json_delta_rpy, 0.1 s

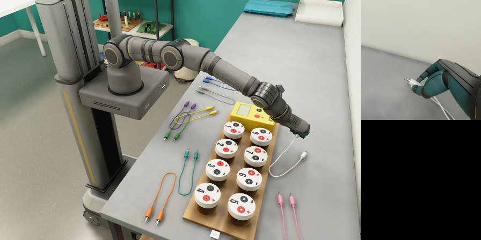R 748 -39 92, 14 43 -89, 95 -30 0, 2, tips 14 28 104, 13 50 104, 6 37 54. Base. Camera 658 -839 730, -30 71 -63, 92 38 -1

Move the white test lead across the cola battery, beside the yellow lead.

{"arm": {"position": {"x": -0.1, "y": -0.7, "z": 9.9}, "grip": 0.00, "thumb": {"thumb_x": 1.0, "thumb_y": -0.6, "thumb_z": -0.1}, "middle": {"middle_x": 0.1, "middle_y": -0.9, "middle_z": 1.7}}}
